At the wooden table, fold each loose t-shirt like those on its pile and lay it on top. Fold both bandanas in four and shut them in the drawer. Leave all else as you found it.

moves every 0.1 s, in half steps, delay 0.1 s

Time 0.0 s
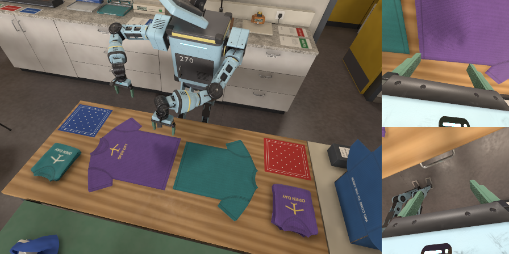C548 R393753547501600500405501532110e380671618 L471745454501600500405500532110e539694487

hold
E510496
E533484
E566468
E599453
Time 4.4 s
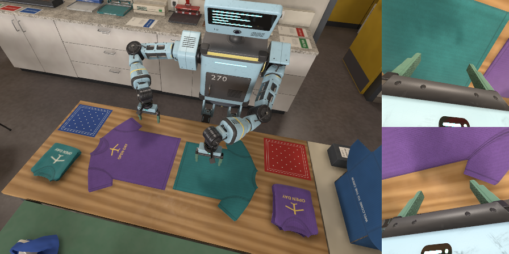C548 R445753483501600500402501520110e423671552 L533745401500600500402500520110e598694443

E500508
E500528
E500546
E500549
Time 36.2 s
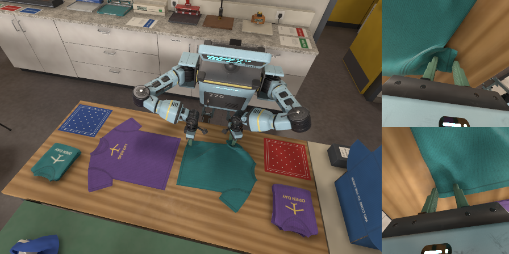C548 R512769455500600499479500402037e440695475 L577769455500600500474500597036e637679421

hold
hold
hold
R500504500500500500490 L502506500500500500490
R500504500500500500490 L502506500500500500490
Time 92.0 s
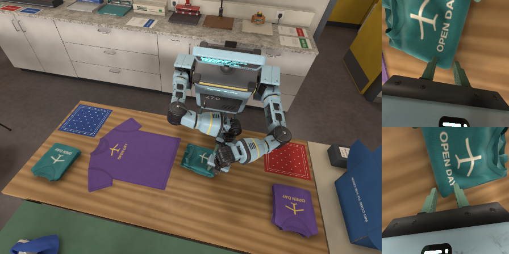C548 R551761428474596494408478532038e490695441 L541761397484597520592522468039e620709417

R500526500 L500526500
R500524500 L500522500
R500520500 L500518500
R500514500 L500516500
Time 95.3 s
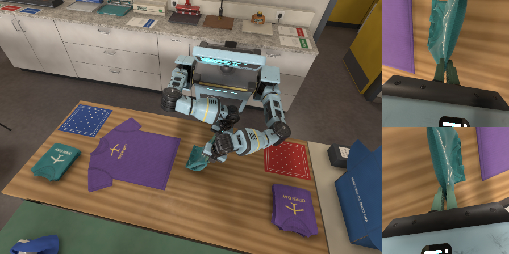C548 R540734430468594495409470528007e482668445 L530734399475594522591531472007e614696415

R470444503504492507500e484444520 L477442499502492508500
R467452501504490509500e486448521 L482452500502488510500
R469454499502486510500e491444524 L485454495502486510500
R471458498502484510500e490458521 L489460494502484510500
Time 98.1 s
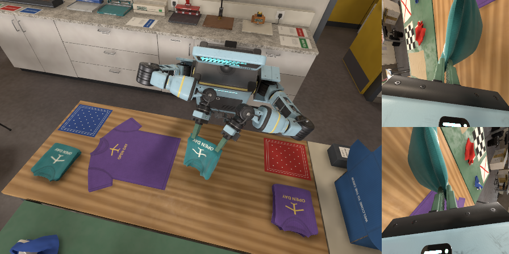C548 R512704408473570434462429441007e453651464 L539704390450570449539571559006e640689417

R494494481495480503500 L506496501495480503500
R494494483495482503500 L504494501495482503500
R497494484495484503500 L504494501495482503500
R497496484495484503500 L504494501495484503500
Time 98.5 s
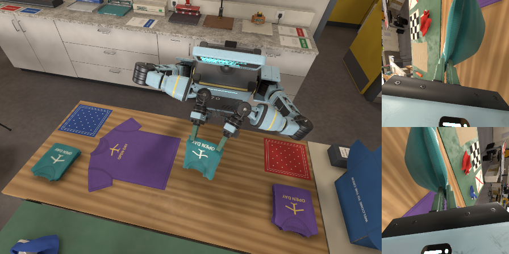C548 R511703404481566428472426439007e448653467 L541703390456566439528574561006e638688416

R495496485497484503500 L504494499495486503500
R497496488496486501500 L502496500496486501500
R498496492 L502498502
hold
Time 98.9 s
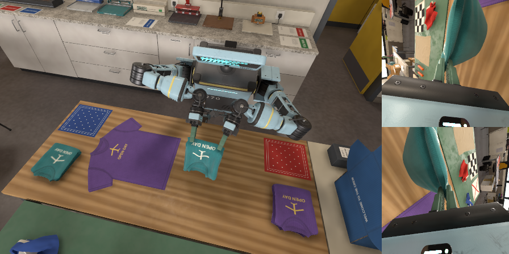C548 R510702401489564424479424439007e445654469 L541702390462564433521577561006e635687416

hold
hold
hold
hold
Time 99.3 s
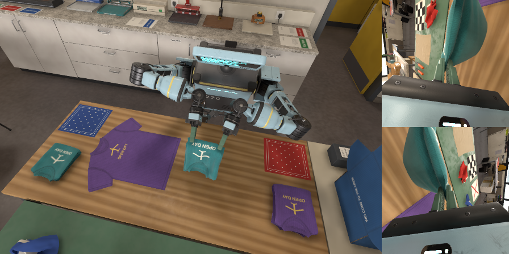C548 R510702401489564424479424439007e445654469 L541702390462564433521577561006e635687416

hold
hold
hold
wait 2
B500499500
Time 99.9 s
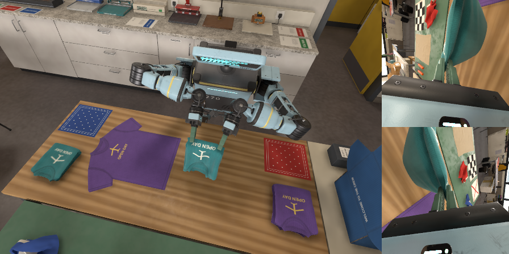C548 R510702401489564424479424439007e445654469 L541702390462564433521576561006e635687416

B500496500
B501494499
B501492499
B501490499
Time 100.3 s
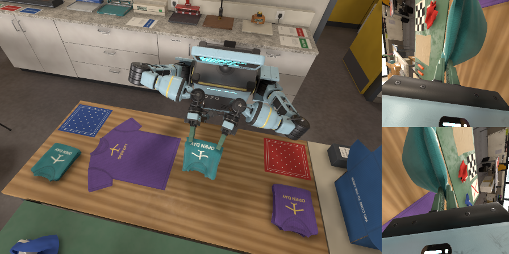C548 R508702401488564424479424439007e443654469 L539702390462564433521577561006e633687416

B501488498
B502486498
B502484498
B502482498
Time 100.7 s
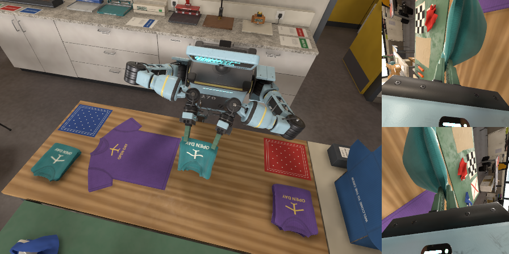C548 R501702402488564424478424439007e436654470 L532702391462564433522577561006e626687416

B502480497
B502478497
B502476497
B503474497
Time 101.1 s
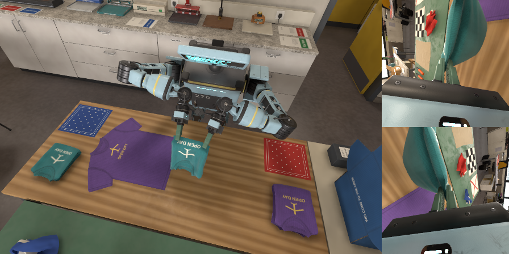C548 R490702404487564424478424439007e426654473 L521702393461564433522577560006e615687417

B503473497
B503471496
B503469496
B504468496
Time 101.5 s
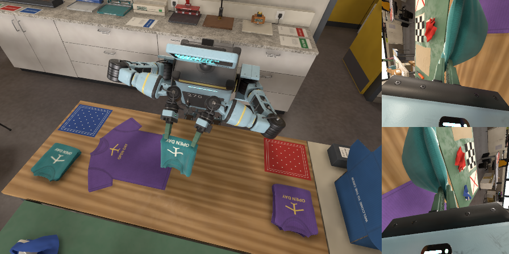C548 R476702406486564424477424440007e413654476 L507702394461564434523577560006e601687418

B504467496
B504466496
B503465496
B503464495
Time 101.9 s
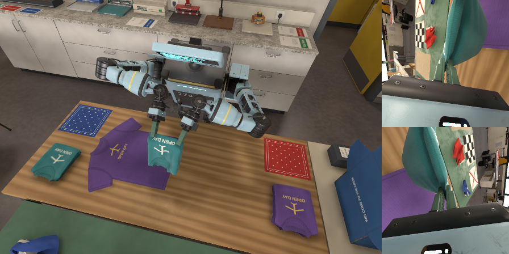C548 R459702408485564424476424440007e397654479 L490702397460564434524576560006e585687419

B504463495
B504462495
B504461495
L500500500 B504461495
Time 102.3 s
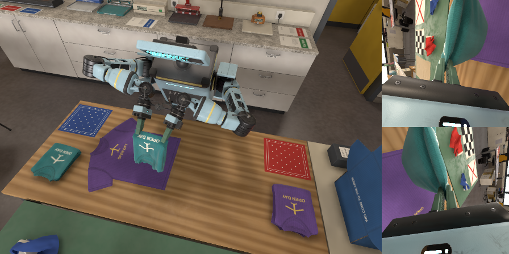C548 R441702412484564425475424440007e379654484 L471702400459564435525576560006e566687420

B504461495
B504461495
B504460495
B504460495
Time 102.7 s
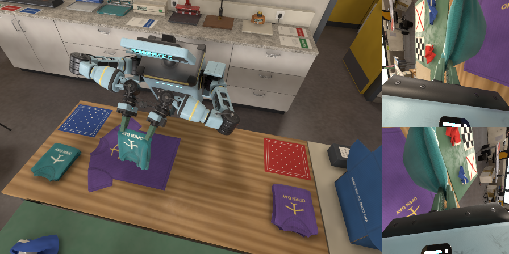C548 R422702416483564425474424441007e361654488 L452702403458564436525576559006e547687422

B505460495
B505461495
B504461495
B504461495
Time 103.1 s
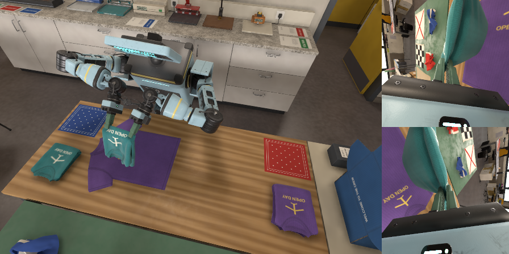C548 R402702420482564425474424441007e343654493 L432702406457564436526576559006e528687424

R499500503 B504462495
B504463495
B504464496
B503464496
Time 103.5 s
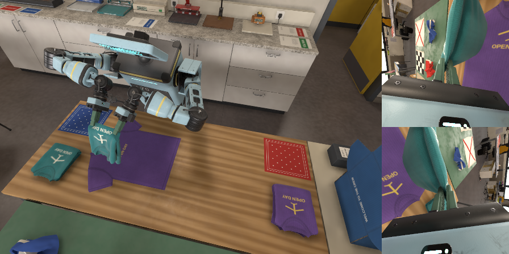C548 R384702424481564425473424442007e326655498 L414702410456564437527576558006e510687427

B503466496
B504467495
B504468496
B503469496
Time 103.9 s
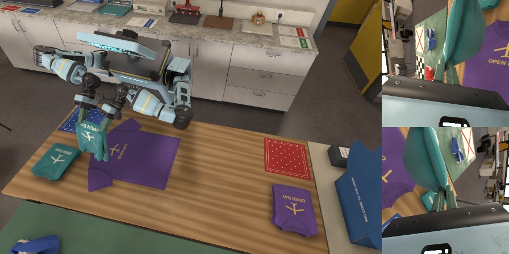C548 R368702428480564426472424442007e311655503 L398702414455564438528576558006e494687429

B503471496
B503472496
B503474497
B502476497
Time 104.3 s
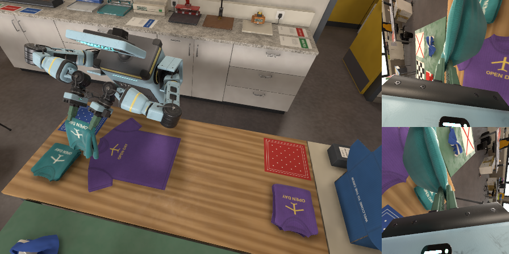C548 R354702432479564426471424442007e298655507 L384702417454564438529576558006e480687431

B502478497
B502479498
B502481498
B502483498
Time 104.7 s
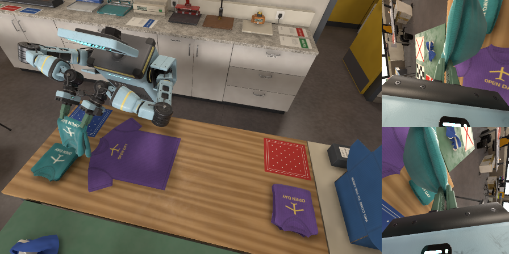C548 R344702435479564426471424442007e289655510 L374702420454564438529576557006e470687433

B502486498
B501488498
B501490499
B501492499
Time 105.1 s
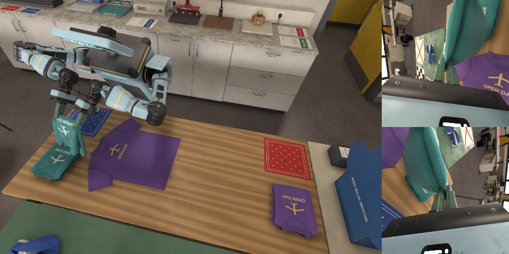C548 R338702436478564426471424443007e283655512 L368702421454564439529576557006e464687434

B501494499
B500496499
hold
hold
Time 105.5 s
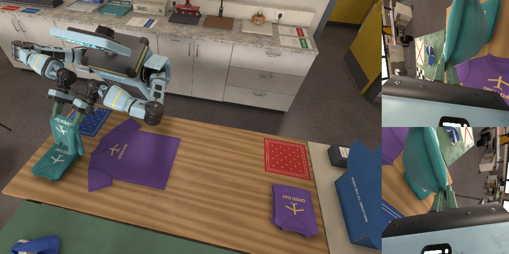C548 R336702437478564426470424443007e281655513 L365702422453564439530576557006e462687434

hold
hold
hold
hold
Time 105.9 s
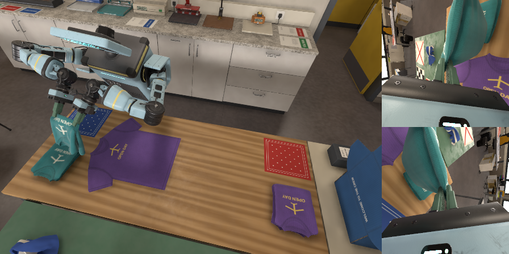C548 R336702437478564426470424443007e281655513 L366702422453564439530576557006e462687434

hold
hold
L500500500
hold
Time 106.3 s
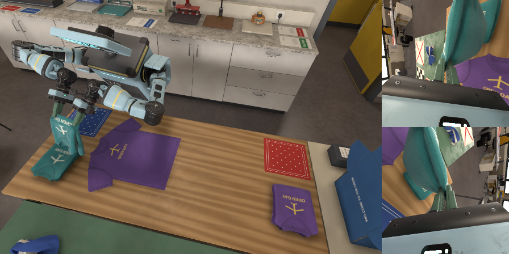C548 R336702437478564426470424443007e281654513 L366702422453564439530576557006e462687434

hold
hold
hold
R486500486499498503500 L487500488501498502500
R472500470499496503500 L474502476499496503500
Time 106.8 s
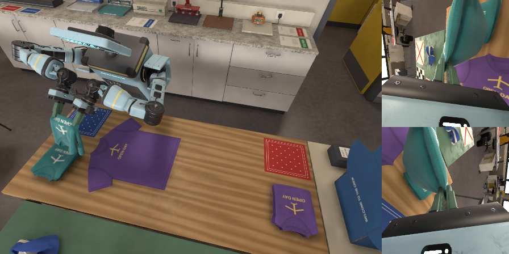C548 R336702436478564426471423443007e281655513 L365702422453564439529577557006e461688434

R460502462498494501500 L464502466498494501500
R455502455498492501500 L460502462498492501500
R451502448498490501500 L454500457499490503500
R447502443498490501500e483516513 L451502454497490503500
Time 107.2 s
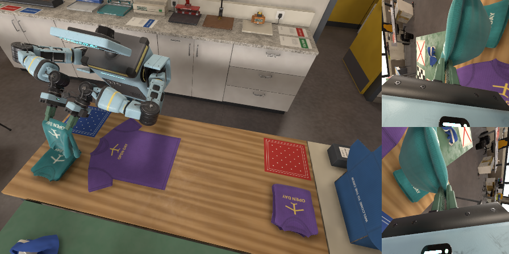C548 R327702427481563425474423442007e277660516 L357702414456563436526577558006e453688434

R442502441498490501500e488514509 L447502449496490501500
R440502437496490501500e489520504 L446502446498490501500
R440504435496490501500e494522496 L445502444499490503500
R444506435499492503500e500518489 L447506445497492503500
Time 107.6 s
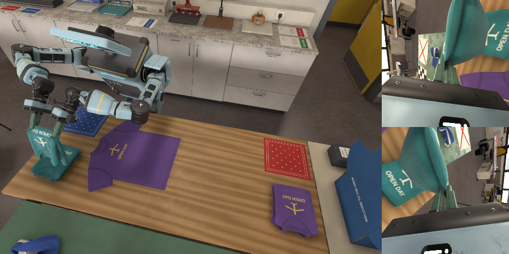C548 R315703413487562422479422441007e275663516 L345703402461562432521578559006e440687436

R452510435498492501500e508516480 L455510442496494501500
R459514436498494501500 L461512442498494501500
R465516440498496501500 L466514444
R471514445500496500500 L470514449501496502500
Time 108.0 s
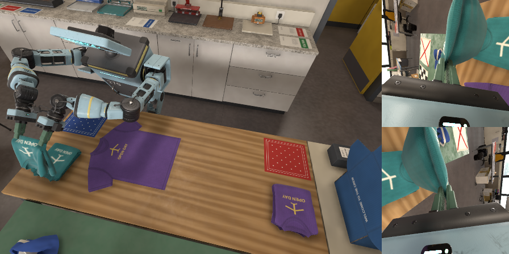C548 R304705399490561421482421441007e277667511 L336705390464561430518579559006e429687440

R476512453 L477512455
R482508462498498501500 L482510464498498501500
R490506478 L490506480498498501500
hold
